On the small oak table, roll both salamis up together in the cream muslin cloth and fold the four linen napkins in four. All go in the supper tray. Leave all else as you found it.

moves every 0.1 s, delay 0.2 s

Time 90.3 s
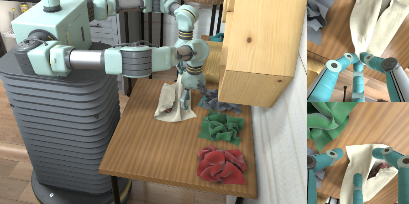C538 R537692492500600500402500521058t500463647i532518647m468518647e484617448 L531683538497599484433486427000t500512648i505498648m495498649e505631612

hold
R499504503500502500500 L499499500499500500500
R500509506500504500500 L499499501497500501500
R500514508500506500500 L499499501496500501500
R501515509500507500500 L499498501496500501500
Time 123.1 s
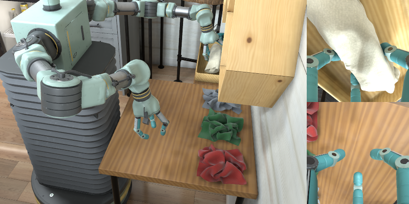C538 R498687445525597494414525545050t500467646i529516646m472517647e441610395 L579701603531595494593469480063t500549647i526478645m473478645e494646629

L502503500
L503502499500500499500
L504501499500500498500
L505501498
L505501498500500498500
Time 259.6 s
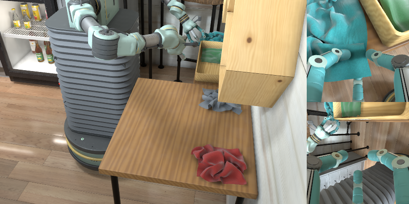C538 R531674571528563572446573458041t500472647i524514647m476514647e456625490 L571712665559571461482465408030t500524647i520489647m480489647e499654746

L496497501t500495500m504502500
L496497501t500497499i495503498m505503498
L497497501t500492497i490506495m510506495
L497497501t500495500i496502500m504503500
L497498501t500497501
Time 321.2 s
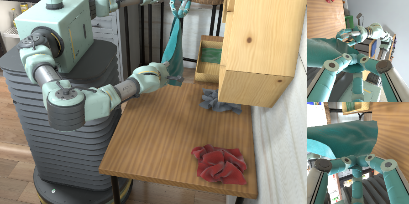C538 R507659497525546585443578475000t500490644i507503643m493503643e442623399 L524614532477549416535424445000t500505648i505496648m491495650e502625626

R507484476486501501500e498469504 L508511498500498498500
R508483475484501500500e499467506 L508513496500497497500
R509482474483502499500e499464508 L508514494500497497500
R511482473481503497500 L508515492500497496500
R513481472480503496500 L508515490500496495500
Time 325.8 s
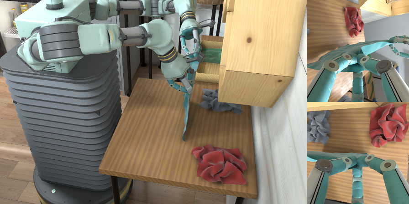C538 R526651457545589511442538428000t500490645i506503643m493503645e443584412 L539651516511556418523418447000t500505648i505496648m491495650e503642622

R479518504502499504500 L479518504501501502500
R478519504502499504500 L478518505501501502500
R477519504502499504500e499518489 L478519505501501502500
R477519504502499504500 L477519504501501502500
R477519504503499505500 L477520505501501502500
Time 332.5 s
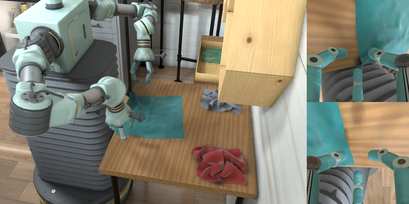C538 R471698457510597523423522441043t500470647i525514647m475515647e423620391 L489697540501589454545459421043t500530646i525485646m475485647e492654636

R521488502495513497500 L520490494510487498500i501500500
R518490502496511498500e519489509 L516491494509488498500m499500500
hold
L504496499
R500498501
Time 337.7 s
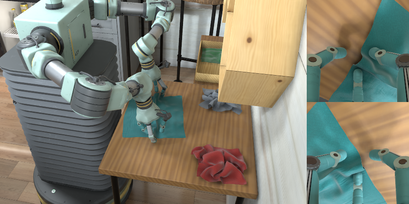C538 R499709464521598499413519454046t500469647i527516647m473515646e456621409 L502709530522598499582481446045t500531647i527485646m474485646e511637595

R501504500500500512500 L501504501501500512500m495497502
R501504501500500512500m497503502 L501504501501500512500
R501503501500500510500 L500504501501500511500
hold
Lm495496502
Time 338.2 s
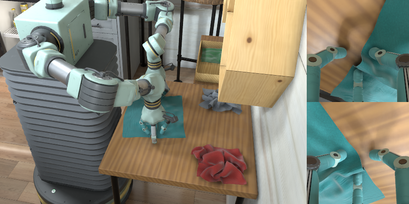C538 R500710464504600500411504454046t500469647i527516647m473515646e460620412 L503710530505600500584496446045t500531647i527485646m474485646e511639598

hold
Rt500502499i497498499m501499500 Lt500498499i498501499m502500500
R498501501t500505499i493496498m506496498 L499502500t500495498i493504498m507503498
Rt500508498i490494497m510494497 Lt500492498i490506497m510505497
Ri491495497 L499501500
Rt500505499m507496498 Lt500495499i494504498m507504498
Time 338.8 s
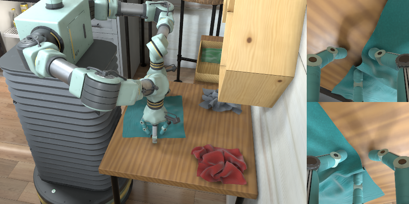C538 R500711464500600500411500454042t500471646i524514646m475515646e462620414 L502711530500600500584500446042t500529646i525486646m475486646e510640599

Ri498499500m502499500 Lt500498500i498501500m503502500
Rt500500501i501500501m499500501 Lt500499501i501500501m500500501
Ri502501502m498501502 Lt500501502i502498502m498499502
Ri502501501m498501501 Lt500501501i502498501m497499501
R499500501t500498501i504502501m497502501 L499500500t500503501i503498501m496498501
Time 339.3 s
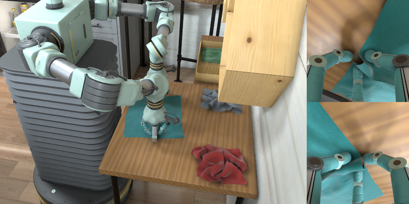C538 R500711464501600500411501454025t500478645i516510644m483510644e462620414 L503711530500600500584500446024t500522644i517490644m484491644e510640599

Ri503502502m497502502 Lt500502501i503499501m496498501
R499500502i503502502m496502502 L500500499i503499502m497498502
Ri500500501m499501501 L500500499i501500501m499499501
R499500502t500503499i495497498m503498499 L500500498t500498500i496502499m504502499
R500501502t500507498i491495496m508496497 Lt500494498i491505496m508505497
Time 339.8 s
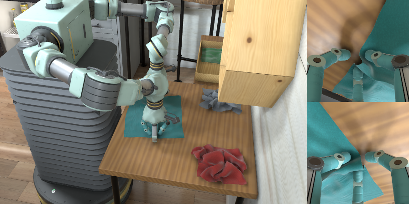C538 R500711464501600500411501454029t500477646i520512646m482511645e462620414 L502711530500600500584500446029t500523645i520488646m481489645e511640599

Lm508505497
Rm506497498 Lt500495499i493504498m506504498
R499499501t500503499i497498499m503498499
Rt500502500i498499500m502498500 Lt500497500m503501500
Rt500502500i498499500 L499499500t500497500i497502500m503501500
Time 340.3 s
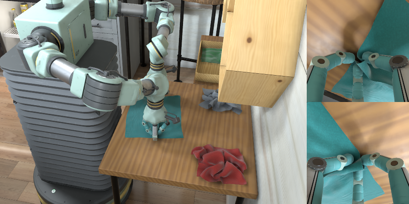C538 R500711465501600500411501454014t500483644i512507643m489507643e462621414 L503711529500600500584500446013t500517644i512493643m489494643e511640598

R499498502t500502500i498499500m502499500 Li497502499m503502499
Rt500502500i498499500 L499499499t500497499i497502499m503502499
R499499502t500502500i498499500m502499499 Lt500497499i497502499m503502499
R499499502t500502500i498499500m502499500 L499499499
R499499502t500502500i498499500 L499499499t500498500
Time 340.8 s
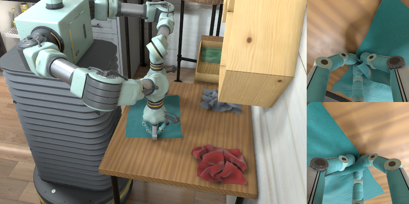C538 R500711465501600500411500454008t500486644i509505643m491505643e462621414 L503711529500600500584500446005t500513644i509495642m492495642e511640598

Rt500502500m502499500 Lt500498500m502501500
R499499502t500502500i497498499m503498499 L499499499i498501500
Rt500502500 Lt500498499
R499499502t500502500i497498499 L499499499t500497499i497502499m503502499
R499499502t500502499i496499499m503499499
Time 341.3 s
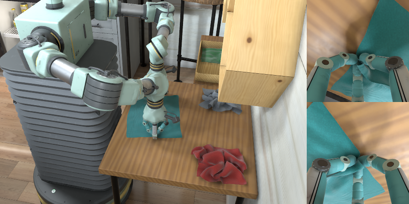C538 R500711466501600500411501454004t500488644i508504643m492504643e463621415 L502711529500600500584500446003t500512644i508496643m493496643e511640597

R499499502t500502499i496498499 L499499499
R499499502 Lt500497499
R500499502t500502499m504498498 L500499499i497502498
Rt500503499 L500499499
Lt500497499
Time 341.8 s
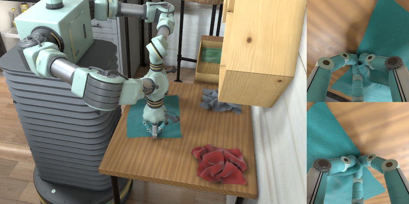C538 R500711466501600500411501454003t500489644i508504644m492504643e463621415 L502711528500600500584500446002t500511644i507496643m494496643e511640597

R499499501 Li497502499
Ri496498498
hold
Lt500496499m503503498
Li496502498
hold
Li496503498
Lm504504498
Rt500504498i494497497m506497497 Lt500495498i495504497m506505497
R499498500t500507497i490495494m510495495 L499498501t500491496i491507494m509507494
R499496500500499500500t500508496m511494494 L499497501500499500500i490507493m510507493
R499493500i489494494 L499494500t500490495
R499489501t500508496 L499490500m510508493
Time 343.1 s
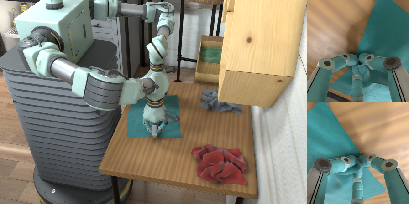C538 R500711467501600500411501454002t500490644i507504644m493504643e463621415 L503711528500600500584500446001t500511645i506495644m495495644e511640596

R499484500 L499484500
R499478499500501500500i489494493 L500479500500501500500
R499472498500502500500t500509496m511494493 L502472499500502500500
R499466496 L504466497
R499462495500503500500 L505462496500503500500
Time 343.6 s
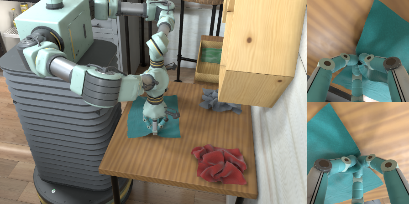C538 R500706466501600500411501454002t500490644i507504644m493504644e462618415 L503706528500600500584500446001t500510645i506495643m495495644e511637596

R499461494500504500500 L506461496500503500500
R498464495500504500500 L507464495500504500500
R498469495500504501500 L508469495500505500500
R497476496499505500500 L509476495500506500500
R496482496499507500500 L510481495500507499500
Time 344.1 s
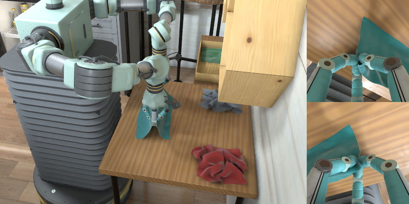C538 R500691464501600500409501458002t500490645i507504644m493504644e458610412 L505692526500600500582500442001t500510645i506495643m495495644e512627596

R493485497499509499500 L511486495501509498500
R491487498498511498500 L513487494501510497500
R489488499498513498500 L515488493501513497500
R487489500497514497500 L517488492501514496500
R486490501496516497500 L519490491502516496500
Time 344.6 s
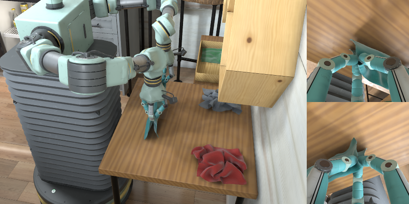C538 R498685462502600498405501469002t500490644i507504644m493504644e455605411 L510685523502600501575499433001t500510645i506495643m495495644e512621593

R485490502496517497500 L519491489502517495500
R484491503496518497500m512494493e500491504 L520491488501518494500
R484492504496518497500 L520492487500518494500
R484493505495519497500 L520493487500519494500
R485494507495519498500 L520494486500519494500
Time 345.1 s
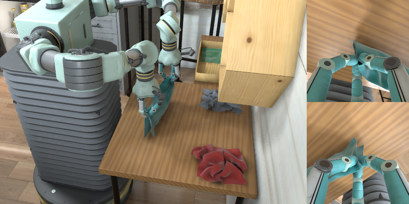C538 R493681463505600493401504489002t500490644i507504644m493504644e453602410 L517682519507600502559497419001t500510645i506495643m495495644e512615588

R486496508495518498500 L519496485500518495500
R487497508496518498500 L518497484499518495500
R488498508496518498500 L517498484498518496500
R488499509497518498500 L517498483498518496500
R488499510497519499500 L517499481498519496500
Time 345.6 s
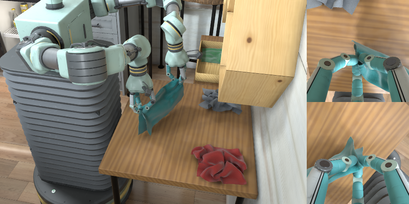C538 R487680465505599485402508517002t500490645i507504644m493504644e455600413 L527680512515599498533493406001t500511645i505495643m495495644e511612583

R489500512497520499500 L518499479498520496500
R490500512496521499500 L517500477498521496500
R491501514496521499500i489493493 L517500476498522497500
R492501514496521499500 L515501475497522497500
R493501515497521499500 L514501475497521497500
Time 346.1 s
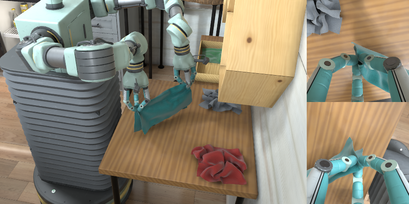C538 R482680469502598479410511543002t500490645i507504644m493504644e460600417 L534680503519598491506490401001t500511645i505495643m495495644e511613578

R494501515497521499500 L512501475497520497500
R495501515497520500500 L510501476497519497500
R496502515496517500500m512494493 L508501478497518498500
R497502513496515500500 L506502481496516498500
R499502512496512499500 L504502485496513499500
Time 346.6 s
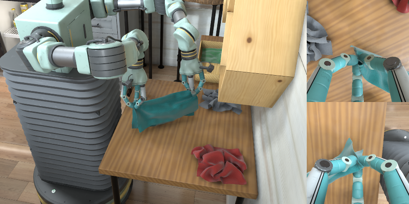C538 R480681474496597475427514566002t500490645i507504644m493504644e466602424 L540681492518597482476486404001t500511645i505496643m494495644e511616572

R499502510497510499500 L503502489496510499500
L501501493497507499500
R499500504499503500500 L500500497
hold
hold
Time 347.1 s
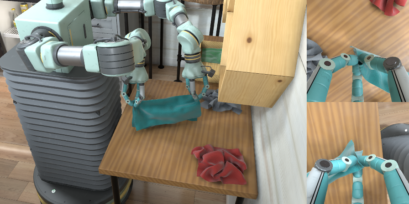C538 R480682478493595471437518576002t500490645i507504644m493503644e471604430 L541682487516595474461482410001t500511645i505496643m494495644e511619569

hold
hold
hold
hold
hold
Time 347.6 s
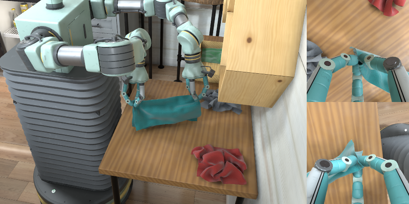C538 R480682478492595471438518576002t500490645i507504644m493503644e472604430 L542682486516595474460482410001t500511645i505496643m494495644e511619569

hold
hold
hold
hold
hold
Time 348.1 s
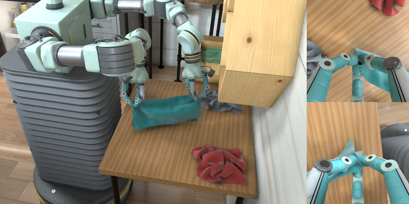C538 R480682478492595471438518576002t500490645i507504644m493503644e472604430 L542682486516595474460482410001t500511645i505496643m494495644e511619569

R498500501499501500500 L499499502
R498502505499502499500 L499501503499501500500
R497505511497503499500 L499504506498503500500
R497508519497503499500 L498508511497504500500
R497510524496503499500 L498510517496504501500
R497512527496502498500 L497512521495503501500
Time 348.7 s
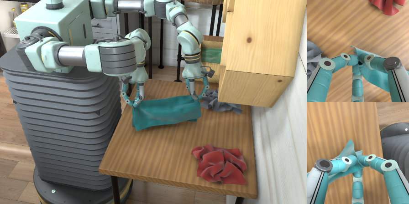C538 R479683480492595470439520577002t500490645i507504644m493503644e473605432 L541683487515595473459481411000t500511645i505496643m494495644e511620570

R497513527496502498500 L497513523495503501500
R496514525496501498500 L497514523495502501500
R496515523496500498500 L497514522495501501500
R496515522495499497500 L497515522495501502500
R497516523495499496500 L497515522495501503500
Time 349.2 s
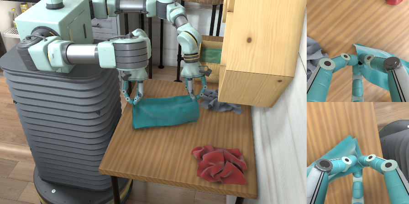C538 R479689490493593464442525578002t500490645i507504644m493503644e480609444 L541689495513593466455475414000t500511645i505496643m494495644e512625581

R497516523495499495500 L497516523494501503500
R497516523495499495500 L497516523494501503500
R496516522495499496500 L497516523494501503500
R496515522495499497500 L497515522494501502500
R496514521496500497500 L497514522495501502500
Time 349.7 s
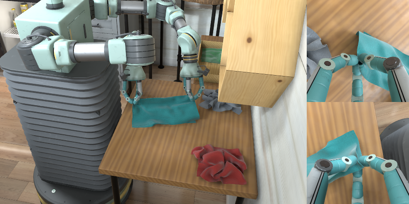C538 R478695499499590457443534574002t500490645i507504644m493503644e486614459 L540695504509591459456466417000t500511645i505496643m494495644e512633593

R496514521496500497500 L497514521495500501500
R497513520496500497500 L497513521495500501500
R497513520495499498500 L497513520495500501500
R497513520495499498500 L497512520495500501500
R497512520495499498500 L497512519495501501500
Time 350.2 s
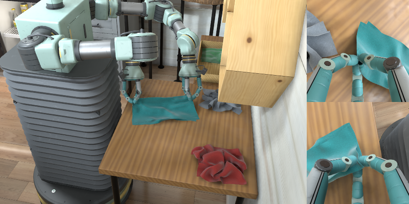C538 R477702508502587452444541572002t500490645i507504644m493503644e488619473 L539702513506587452456459420000t500511645i505496643m494495644e509639605

R497512520496500498500 L497511519495501501500
R497511519496500498500 L497511519495500501500
R497511519496500499500 L497510519495500500500
R497510518496500499500 L497510518496500500500
R497507513497500499500 L497507513497500499500
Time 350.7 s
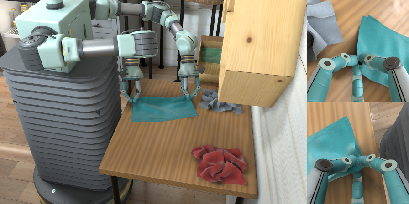C538 R477707516504584446444547568002t500490645i507504644m493503644e489624487 L539707521505584446456453423000t500511645i505496643m494495644e506645614

hold
L499500502499500500500
hold
hold
hold
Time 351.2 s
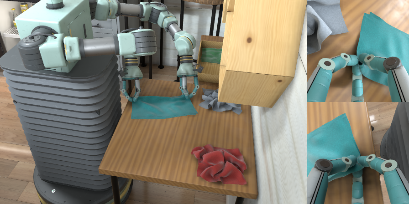C538 R476709520505582443445550567002t500490645i507504644m493503644e488626495 L539709525505582443456450425000t500511645i505496643m494495644e503648620

R499498500 L498498500
L498497500
R499497501t500506498i492495496m508496496 L499496501t500493497i494505496m507505496
R498496502t500498500i501500500m499501500 L499496502t500501500i503500501m498500501
R498496503t500494501i507504502m493505502 L500496503t500506501i509496503m492497503
R497496504t500493501i508505502m492505502 L500496504t500507501i510495503m490496503
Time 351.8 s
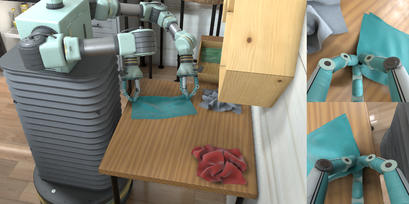C538 R476709520505582443445550567002t500490645i507504644m492504644e488626495 L539709526505582443456450425001t500511645i505496643m494495644e503648620

R496496505t500491502i510506502m491506502 L500495505t500509501i510494502m489494502
R495496505i506503501 L501495506t500505501i506497501m494496501
R495496506t500494501i505503501m495503501 L501495507t500505500i505497500m495497500
R495496506t500496500i504502500 L501495507t500504500i504498500m496498500
R496495506t500496500i504503500m496503500 L501495507t500505500i504497500m496498500
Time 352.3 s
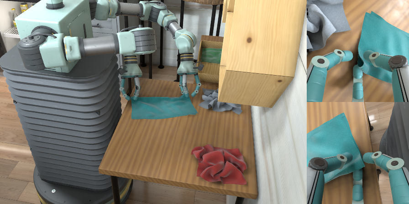C538 R475708522505582443445550567024t500480647i517510646m483510646e487625497 L539708528505582443456450425023t500520647i517490646m483490647e502647622

R496494505i503502500m497502500 L500494506i504498500m496498500
R497491503501498500500t500496500i504502500m496503500 L500491506501499500500t500504500i504498500m496498500
R497488501502497500500 L499488507502497500500t500504500i504498500m496498500
R498484497503494501500t500496500i504502500m496502500 L499484509504495500500t500504500m496498500
R498482494505493501500t500497500 L498481511505493500500t500504500i504498500m496498500
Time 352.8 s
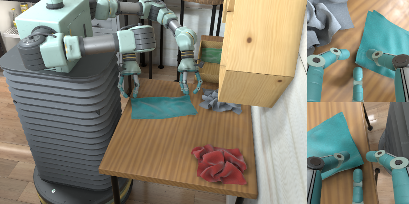C538 R474706525506582443444550566035t500474647i522513647m478513647e487625499 L540706531505582443456450425036t500526646i522487646m478487647e502646624

R499482491506491501500t500496500i504502500m496502500 L497481512506491501500m497498500
R499484490506490501500 L497484512506490501500
R500489491 L497490509505492501500
L498494505
hold
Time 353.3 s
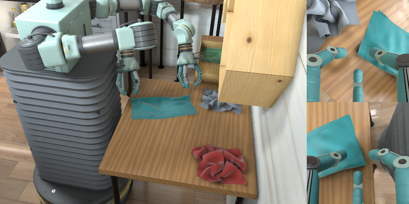C538 R474700522511586450436545563045t500469647i526515647m474515647e487619493 L540700536510586450465455417045t500531646i527485646m473485647e501640627

hold
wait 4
R499499499 L498498497
hold
hold
hold
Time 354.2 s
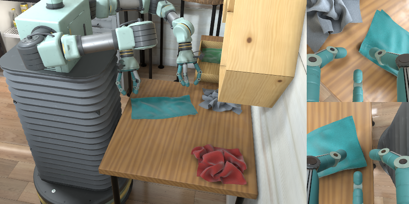C538 R474699522511586451435544562046t500469647i527515647m473516647e488617491 L540699537511587451468457416046t500531646i527485646m473485647e501639627

hold
R500498494502496500500t500498500i501501500m499501500 L497497503502496500500t500502500i501499500m499499500
R502496488504491501500t500497500i502502500m497501500 L495496506503492501500t500503500i503498500m497498500
R505495482505487502500 L493495509505488501500
R507495479506485502500t500497500i503502500m497502500 L491495509505485502500t500503500i503498500m497498500
R509495477506484502500 L489495509506483502500m498499500
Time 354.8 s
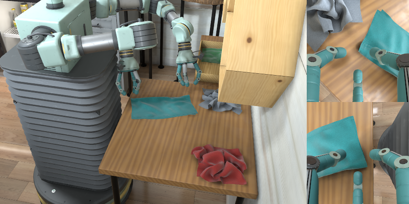C538 R475699521513587452433543560049t500468647i528516647m472516647e488617489 L539698537513587453471458414048t500532647i528484646m472484647e501638627

R511495475506483502500t500497500i503501500m498502500 L487495508506482503500t500503500i502499500m498499500
R513495475505482503500 L485496507506482503500i502499500
R515496474505481503500t500497500i502501500m498501500 L484496505505481503500t500503500i502499500m498499500
R517497475505480503500 L482496503505480503500i502499500
R518497476505480503500t500498500i502501500m498501500 L481496502505480504500t500502500i502499500m498499500
